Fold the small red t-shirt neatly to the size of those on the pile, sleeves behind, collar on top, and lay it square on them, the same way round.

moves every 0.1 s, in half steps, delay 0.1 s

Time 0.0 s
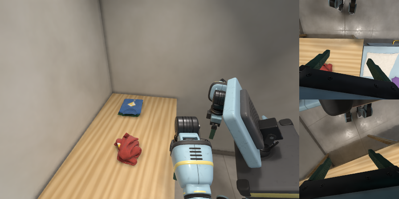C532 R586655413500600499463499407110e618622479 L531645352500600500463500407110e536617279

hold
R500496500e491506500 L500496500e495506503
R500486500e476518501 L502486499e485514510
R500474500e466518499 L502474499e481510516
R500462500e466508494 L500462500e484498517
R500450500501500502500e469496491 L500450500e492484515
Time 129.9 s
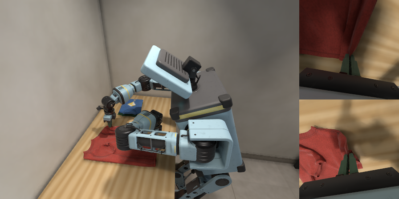C532 R426700471491600504511497599004e492630513 L511709453502599515513485598003e472635380

R495482466504500501500 L498492484510500499500
R495484464504498501500 L500492484508500497500
R495486464505498503500 L500494484508500497500
R495488464505500503500 L497494482508500499500
R495490462505500503500 L499496482508500499500
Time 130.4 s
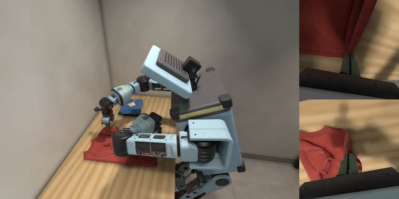C532 R425696462489599507511494599004e489628506 L510707448503597522513477597003e470635371

R495492462 L499496482508502499500
R495492462503498504500 L497496482508500499500
R495494462505498503500 L497498482508500499500
R495498462505498503500 L499500482510500499500
R495500462505498503500 L497500482510500499500e497500466
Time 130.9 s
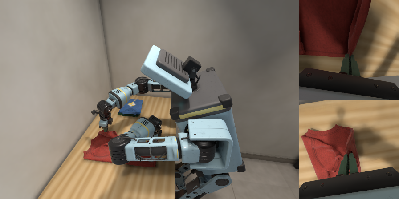C532 R423694451486598511510491599004e486627497 L510706443504595530513470594003e469636362

R495502462505500503500 L497500480508500499500
R495504462505500503500 L497500482508500499500
R495506462505498503500 L499502482510500499500
R495510462505498503500 L499504482510500499500
R495512462505498503500 L497506482510500499500
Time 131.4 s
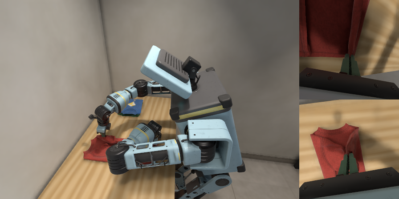C532 R422695441483597514509487599004e485628486 L509706438505592538512462592003e469637352

R495514464505498503500 L498506484510500499500
R495516466505498503500 L498508484510500499500
R495520468505498503500 L500510484510500499500
R496524470505498503500 L500510484510500499500
R496528472507498505500 L500512486512500498500
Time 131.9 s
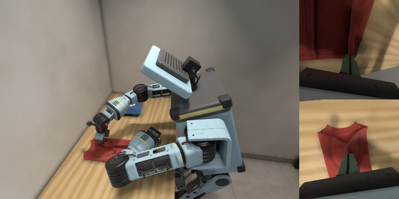C532 R420700432480596518508483598004e486632474 L509708434506588546512453588003e472641341

R497530476507498505500 L500514488512500498500
R497534482507498503500 L499514492512500498500e512514470
R498534486505498503500 L499514494512500498500
R499528490505498503500 L499514496510500499500
R499520494 L501510496508500499500
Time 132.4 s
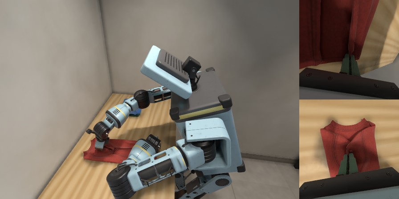C532 R420709427476594523507478597004e488637464 L509712432507583555511444582003e475646333

R500510498502500502500
R500504500500500502500
hold
hold
hold
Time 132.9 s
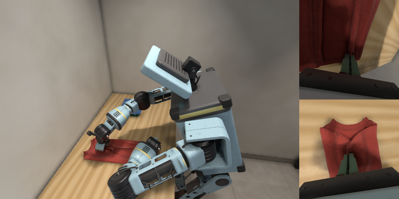C532 R419710427475594523507478597004e488638464 L509713432507582557511443581003e476647331

hold
R500500502
R501500506
R502502512
R502502514
R502502514 L500500502500502500500
R500500514502500498500
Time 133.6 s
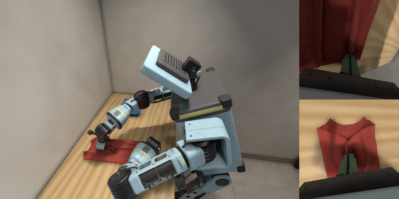C532 R420710430475594523507478597004e487637468 L509713432508582557511443581003e476647332

R500500516
R502502514
R502502512
R501500508
hold
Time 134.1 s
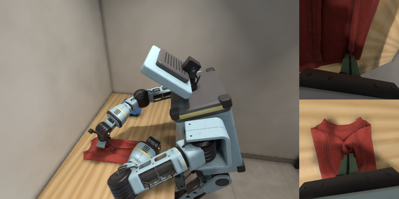C532 R420711433476594524506477597004e487637471 L509713432508582557511443581003e476646332

R500500502
hold
hold
R500500500500500500523 L500500500500500500523
hold
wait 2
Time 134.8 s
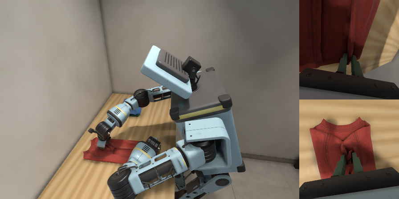C532 R420711433476594524506477597027e487637471 L509713432508582557511443581026e476646332

hold
hold
R499500494498500502500 L499500496
R500498484494500503500 L499498490
R500496474493500505500 L497494480
R501496462489500508500 L496490470
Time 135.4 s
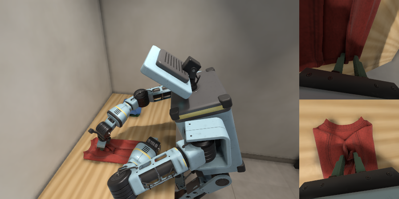C532 R420710430474594521507481598027e487637471 L508712430508582557512443581026e476646329

R502496455485500510500 L495488464e507476463
R504496455485500510500 L494488460e508474458
R507490465487498506500 L492484461498498498500e510472460
R511482478488494502500 L491478463494494499500e506466469
R515472494492490499500 L487474467490492499500
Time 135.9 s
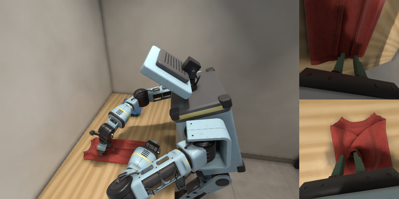C532 R422708420467594508506493600027e486636473 L506708419507583555510444582026e479638319

R519470503495490497500 L486472470486492498500
R520464509497490494500 L484468472485490496500
R520464511497488494500 L484468470485490496500
R520466511497488494500 L484470470483490496500
R520464509497488494500 L484468472484490498500e497452496
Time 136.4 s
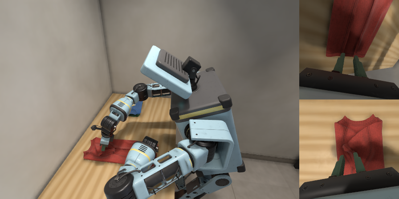C532 R427698422471596502495497600027e485630484 L502700411505590544501456590026e479627316

R520466509497488494500 L484468472486490498500
R520466511497488494500 L486468472485490496500
R522464511497488494500e500474528 L486468472483490496500
R522464511497488494500 L484468472484490498500
R518468510497490494500 L486472474486492498500
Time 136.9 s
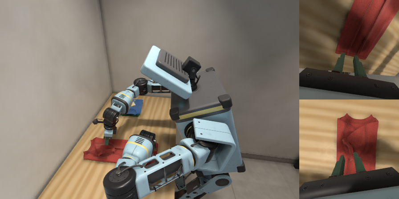C532 R433689425475597496484500599027e485624492 L498691403503595531491470595026e480616314

R513478506499492494500 L491478479490494497500
R508486503 L492486489494496499500
hold
R500498502 L500500498
hold
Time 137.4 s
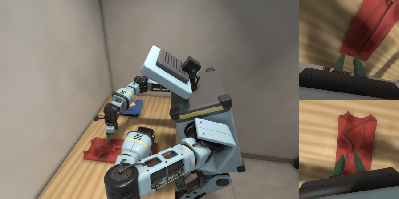C532 R435685426478597495480501598027e486623494 L497687400503597526488475596026e481613312

hold
B497500500
B487500500
B474501500
B462502500
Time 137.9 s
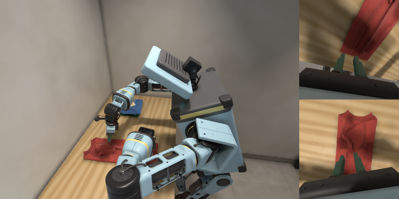C532 R439686426479598495480501598027e491623493 L501688399504597526487475596026e486613312

B451502499
B443502499
B439502500
B438502500
L500500500 B440503499
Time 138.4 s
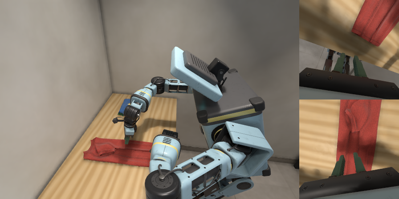C532 R470685420478597495480501598027e521623488 L532688394504597526488475596026e516613306

B444503499
B452502500
B463501500
B475501500
B488500500
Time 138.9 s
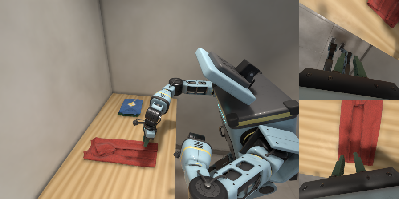C532 R494685416478597495481501598027e545623484 L556687389503597526488475596026e539613302

hold
hold
hold
hold
hold
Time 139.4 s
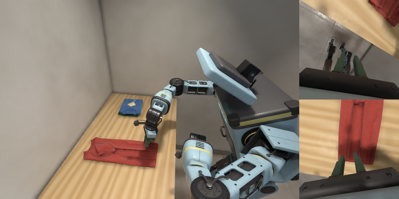C532 R494685416478597495481501598027e545623484 L556688390504597526488475596026e540613302

hold
hold
hold
hold
R503502508502494500509 L490502501500494500510
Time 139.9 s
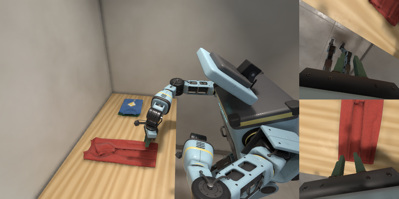C532 R494685416478597495481501598027e545623484 L556688390504597526488475596026e540613302

R509504517502486500500 L478504503500484498500
R512506527502476500500 L467506507498476498500
R515508532504470501500 L457508510498470498500
R515510536506468501500 L453510511497468496500
R515508536506468499500 L453510509497466496500e492500513
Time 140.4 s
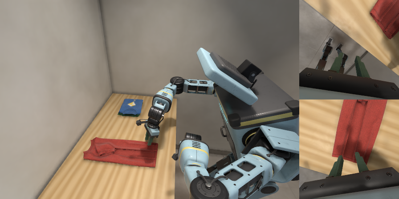C532 R498687423479598494459497591036e547623492 L547689391500597525466477591036e539615304

R515508536504466499500 L453508509498466498500
R517510536504466499500 L453508509498468498500
R517510536506468499500 L453508509497468496500
R517510534506468499500 L453510509497466496500
R515508536504468499500 L454510507496466499500
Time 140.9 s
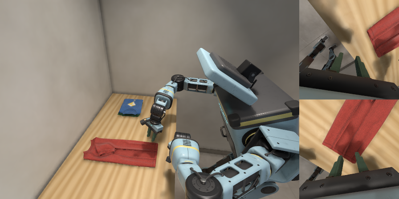C532 R502689433481598492433493574036e550623502 L534692394496598522438480576036e536616308

R515508536504468499500 L454510507496468499500e489500524
R517510534506468501500 L453508511498468498500e491498520
R517512532506468501500 L453510509498468498500e491504520
R517514530506468499500 L453514509497468496500e489508524
R516520528506468497500 L453518511497466496500e488510528
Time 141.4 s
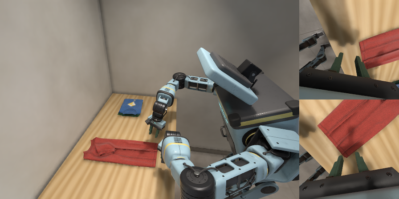C532 R507693442484598492414490550036e554624511 L521695396493598517417485554036e533617314

R514526516506468499500 L455522513496466499500
R513538508506468499500 L457532512496468499500
R513548494506470497500 L456540517496470499500
R512552486506472497500 L458544518496470499500
R508544487506478499500 L468536515496476499500
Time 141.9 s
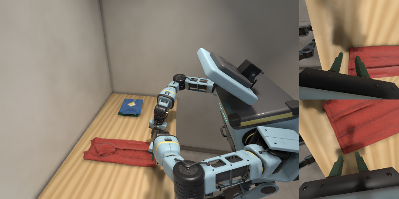C532 R510703443488599493403490522036e554629510 L509704401491599510404488527036e530623324

R507532491504484499500e491508483 L477526509498484500500
R503516493502492500500 L489514506500490500500
hold
R500500500500500500500
hold
hold
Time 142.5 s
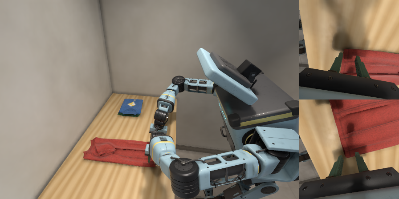C532 R511708442489599494402490514036e553630508 L506708402491599509402489519036e529625327

R500504500 L500504500
R500510500 L500508500
R500516500 L500514502
R500518500 L503516504498502500500
R502520500 L503518504
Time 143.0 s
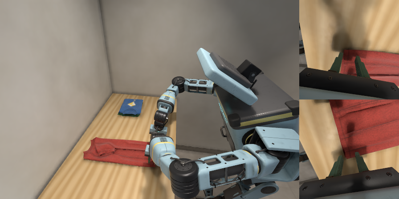C532 R511711442489599495402490514036e553631508 L506710402491599508403489520036e529627328

R502520500 L503518504
R500520502 L501518504
R500520502 L501518504
R500518502 L500516502e499502508
R500512500 L500510502
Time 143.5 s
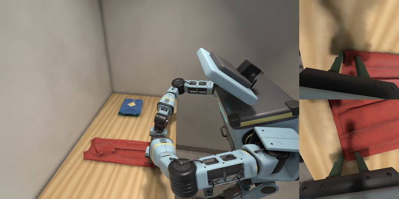C532 R512716442489599495402490514036e554634507 L507715403491599508403489520036e529629330

R500506500 L500504502500500502500
hold
hold
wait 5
R498500500
R498502500 L500502500
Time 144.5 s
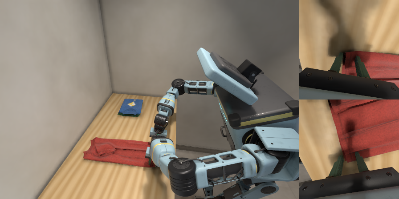C532 R512717442489599494402490514036e554635507 L507716404490599508403489520036e529629330

R500504500 L500504500
R500506500 L500506500
R500506500 L498506500
R500506500
R498508500
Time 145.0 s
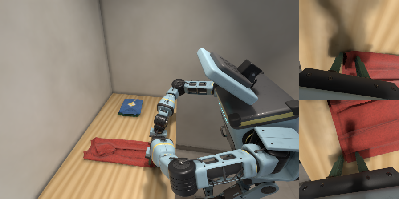C532 R511717442488599494402489514036e554635507 L507716404490599508403489520036e529629331

hold
R500506500
hold
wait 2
R498506500500500500464 L496506501500500500464
R494506501 L494506501
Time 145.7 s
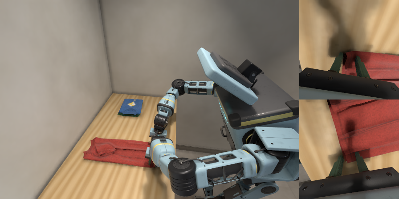C532 R511717442489599495402490514036e554635506 L507716404491599508403490520035e529629331

R490506501 L490504501
R488504502 L490504501
R494504501 L492506501
R492506501 L490504499
R490506501 L490504499
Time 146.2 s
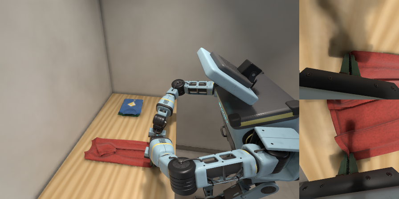C532 R509718442489599494402490514004e553636506 L505716404490599508403489520004e529630332

R490506501 L490506499
L492504501
hold
hold
L498506498
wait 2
R506504501500500502500 L506504497500500502500
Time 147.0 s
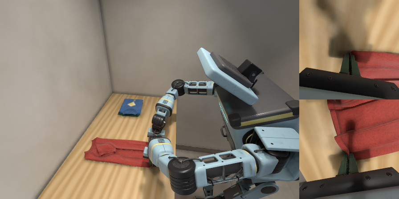C532 R508718442489599494402489514004e553636505 L503716404490599508403489520004e529630332

R514500500501500504500 L514500496501500506500
R526496496501500508500 L523496495501500508500
R534492495501502510500 L531494493501502510500
R536490495502502512500 L535492493501502510500
R538490494503502510500 L537492493501502508500e511534468
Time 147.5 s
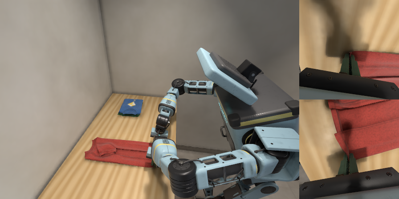C532 R514716441482598495403483515004e555635509 L509715403483598509404482521004e529629328

R538494494503500508500 L538494494501502508500e521568461
R538496494501500506500 L537496493499502508500e523572464
R538496494501500506500 L537494493499504508500e524562472
R538496494501500506500 L539496492499504506500e523556476
R532490495501502506500 L533492493499504506500e519542481
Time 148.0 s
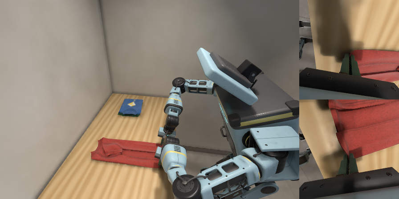C532 R524714440475597497404475514004e556634511 L519713401476597510406475523004e535645319

R524486497501502504500 L523486495499504504500e514530488
R506476497 L506476499500502502500e511518492
R490470499 L490472501500500498500e506512497
R480466501500498498500 L482466501
R480466501499498496500 L480466501500500498500
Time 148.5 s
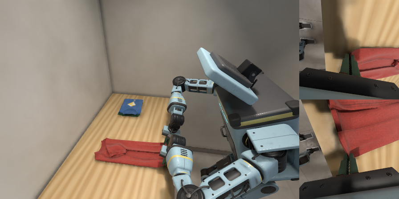C532 R527708439473596497405473515004e556631512 L521707400475596510407473524004e537650317

R480464501 L478464501500498498500
R480464501500500498500 L480466501
R480468501499500496500 L478468503499500496500
R478470501499500494500 L476468501501498494500
R474472502499500494500 L474472502501498494500
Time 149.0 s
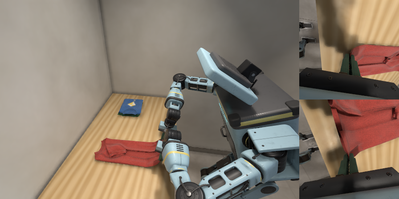C532 R521699439476597496404477515004e555625512 L515698401478597510406476524004e535645318

R472474502499500492500 L472476502499498492500
R470476502499500490500 L470476502499498490500
R470476502499498490500 L470476502499496490500
R472476502499498490500 L470476502499496492500
R472476502499500490500 L470476502499498492500
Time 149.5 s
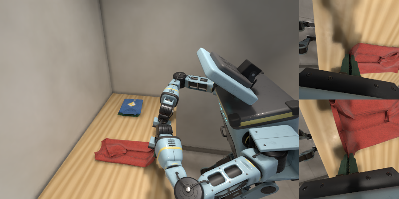C532 R513692440484599495402485514004e554622510 L508691401486599509404484521004e533641321

R478482501499500492500e492486485 L476482501501498492500
R484486500 L482486501501498494500
R492492501500500498500
R498498500 L498498500
hold
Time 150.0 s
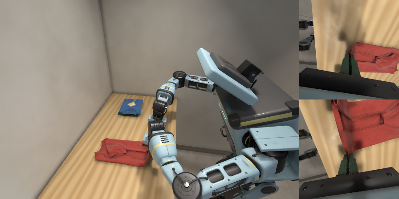C532 R508688440489599494402490515004e553620508 L503687401491599509403489520004e532639323

hold
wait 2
B502500500
B510500500
B522501500
B535501501
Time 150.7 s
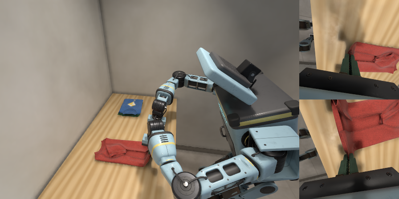C532 R505688441488599494402489514004e549620509 L500686402490599509403488520004e528639324

B547501501
B555502501
B560502501
B563502501
B562502501
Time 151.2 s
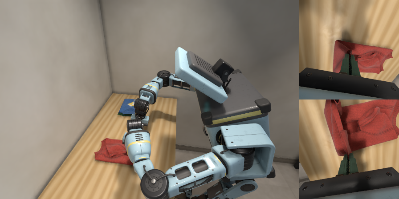C532 R474688443489599494402490514004e518620512 L469687405490599509403489519004e498639326

B558501501
B552501501
B543501501
B533501500
B520501500
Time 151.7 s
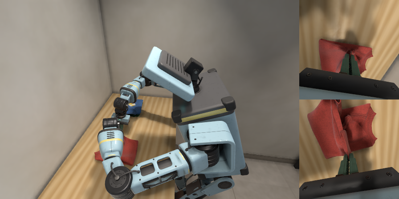C532 R447689446489599494401490514004e492620514 L442687407491599509402489519004e472639329

hold
hold
hold
hold
hold
